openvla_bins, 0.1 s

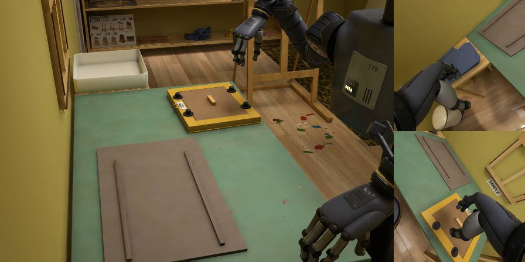R 166 -233 1437, -2 88 48, -75 30 -58, 52, tips 15 13 124, 24 80 125, 6 80 125, -10 40 66, -22 39 59. L 222 195 713, 0 88 48, 98 -9 17, 72, tips 15 -3 125, 21 -90 125, 4 -91 125, -12 -91 122, -28 -93 108. Camera 688, 0 -88 -48

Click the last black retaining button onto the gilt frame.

done
